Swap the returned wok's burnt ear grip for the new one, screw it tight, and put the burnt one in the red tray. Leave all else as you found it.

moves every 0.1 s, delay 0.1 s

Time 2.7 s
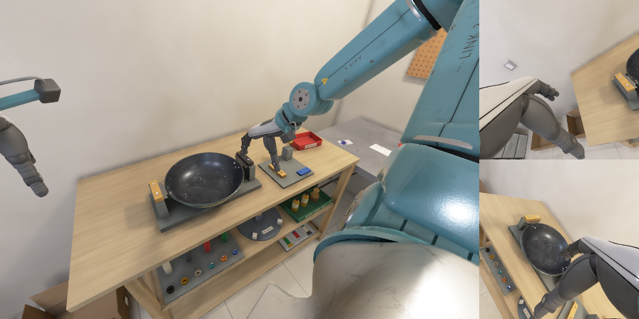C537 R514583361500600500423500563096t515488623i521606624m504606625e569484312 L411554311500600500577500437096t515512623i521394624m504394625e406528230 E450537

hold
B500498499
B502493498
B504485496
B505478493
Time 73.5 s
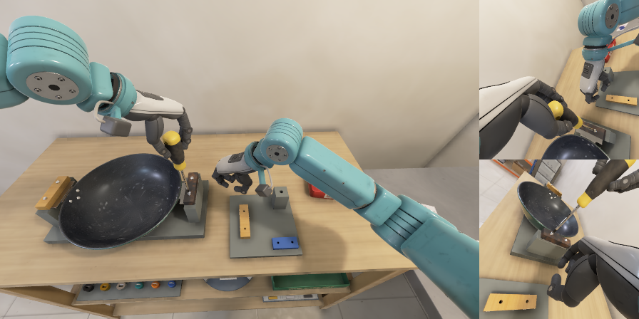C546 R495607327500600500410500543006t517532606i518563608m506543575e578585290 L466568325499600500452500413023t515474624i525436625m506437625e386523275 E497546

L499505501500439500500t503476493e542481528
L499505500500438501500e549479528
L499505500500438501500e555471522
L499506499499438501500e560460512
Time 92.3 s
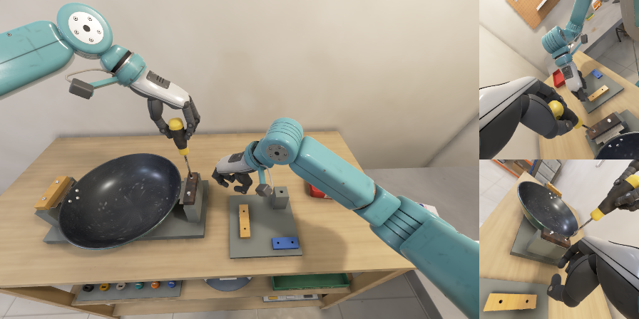C546 R495607327500600500410500543006t517532606i518563608m506543575e577585290 L465569338499600501401499488023t516474624i524436626m506437625e394533284 E497546

L501502502500451499500
L500502502500451500500
L499502502500450500500e509489505
L500502502500446500500
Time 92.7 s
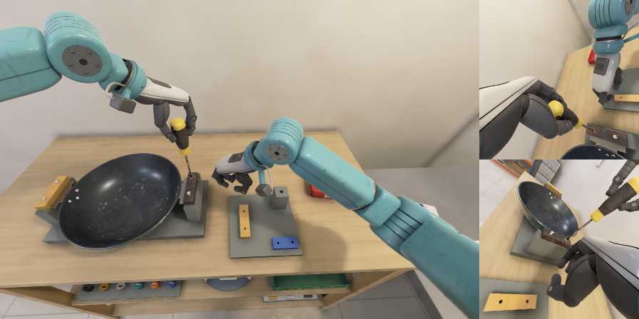C546 R495607327500600500410500543006t517532606i518563608m506543575e577585290 L465569339499600500441499419023t516474624i524436626m506437625e390526280 E497546

L500502502500441500500
L499502502500439501500e540485524
L498502502500438501500e546485524
L498502500500438501500e552481520
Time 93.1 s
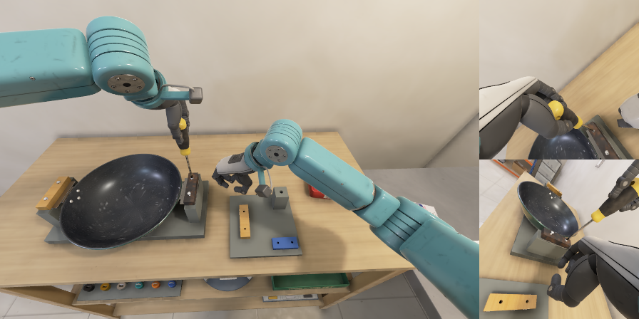C546 R495608327500600500410500543006t517532606i518563608m506543575e577585290 L465570340500600499518499402023t516474624i524436626m506437625e401522287 E497546

L498503499500438501500e557470513
L498502499500438502500e560463505
L498502499500438501500e556477504
L499502499500438501500e551494505
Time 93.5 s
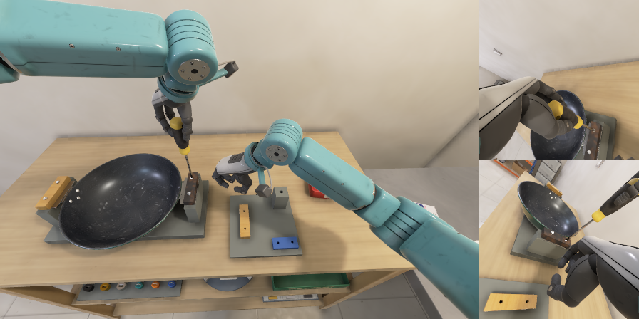C546 R495608327500600500410500543006t517532606i518563608m506543575e577585290 L464570340501600499588499452023t516474624i524436626m506437625e423510293 E497546

L499502498499441501500e545502504
L500498499500463501500
L501494500500492500500
L500494500500523500500e491486494
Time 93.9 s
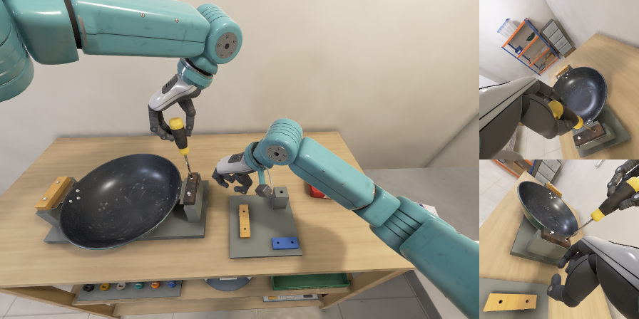C546 R495608327500600500410500543006t517532606i518563608m506543575e577585289 L464569339500600500597500525023t516474624i524436626m506437625e440509294 E497546

L500497501500546500500e477479489
L500499501500557500500
L500499501500560500500
L501499501500560500500
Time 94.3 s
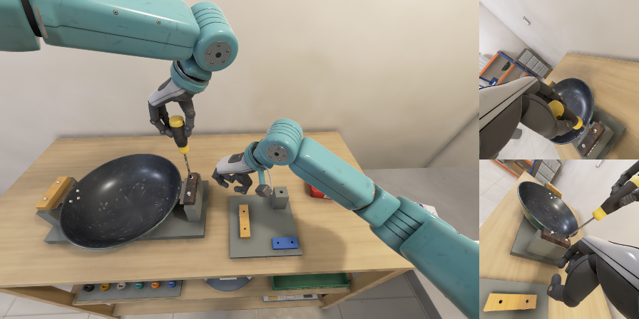C546 R495608327500600500410500543006t517532606i518563608m506543575e577585290 L464568340500600499596500472023t516474624i524436626m506437625e432503291 E497546

L502500500500560500500
L502500499500560500500
L501500499500559500500t501477493i498514495m500509497e448512481
L501500499499557499500
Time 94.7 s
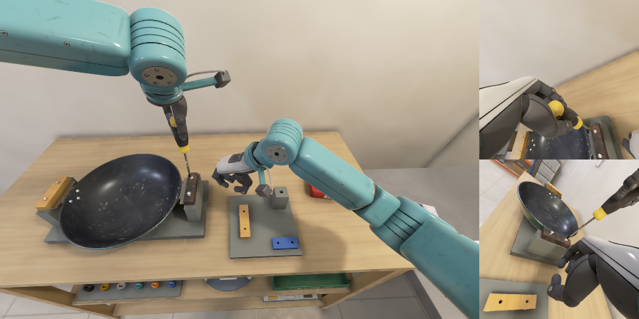C546 R495608327500600500410500543006t517532606i518563608m506543575e577585290 L465568340499600500539500408023t516474624i524436626m506437625e411503284 E497546

L501500499499555499500
L500500499500552500500e470521488
L500500500500548500500t503478494i498513496
L500500500500545499500
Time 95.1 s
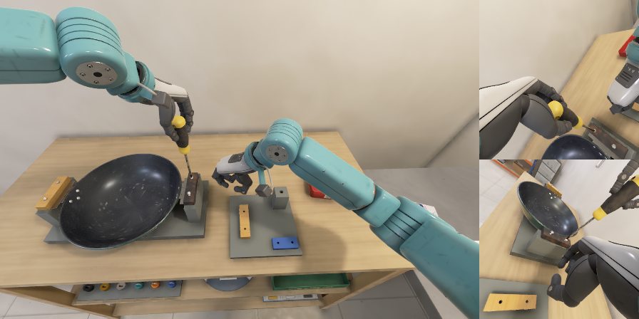C546 R495608327500600500410500543006t517532606i518563608m506543575e577585290 L465568339499600500470500405023t514474624i524436625m507436626e395510278 E497546

L500500500500545499500e491539508
L499500499500547500500e500550516
L498501498499551501500t504479494i497512496e513548522
L498501499500556501500t504480494
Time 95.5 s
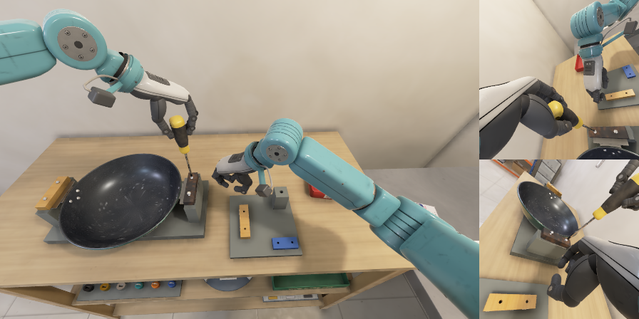C546 R495607327500600500410500543006t517532606i518563608m506543575e577585290 L465567339500600501413500451023t514474624i525436626m507437626e391525280 E497546

L499499499500547499500m499508497
L500500498500525499500
hold
L500500500
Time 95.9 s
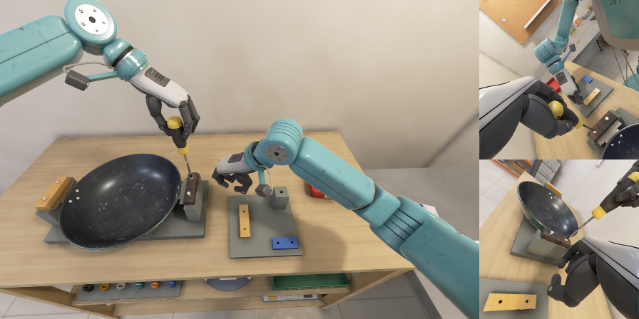C546 R495608327500600500410500543006t517532606i518563608m506543575e577585290 L465568338501600500400501508023t515474624i524436626m506437626e400534288 E497546

Lt503478494m500508497
hold
L499500501
L499500501
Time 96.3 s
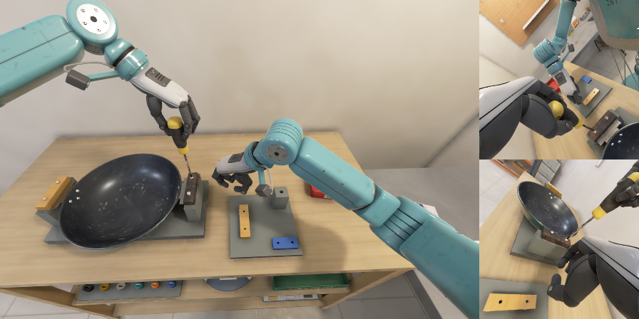C546 R495608327500600500410500543006t517532606i518563608m506543575e577585290 L465568338500600500401500510023t515474625i524436626m506437626e400534288 E497546

L499504501t503479494
L500507501500495501500
L500506501500476501500
L500503500500456501500e473492480
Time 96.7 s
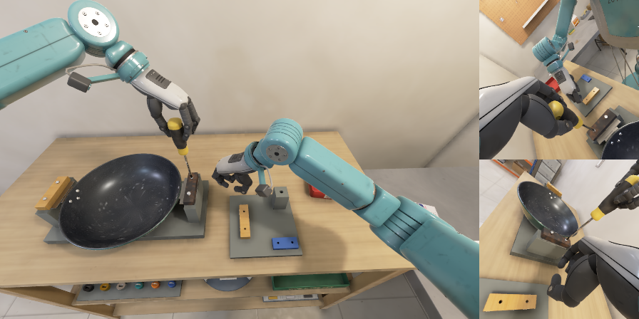C546 R495608327500600500410500543006t517532606i518563608m506543575e577585290 L464569339500600500400500508023t515474625i524436626m506437626e400535288 E497546

L500503500500448500500
L501502501501449499500
L501502501501451499500e491482489
L500502500500451500500
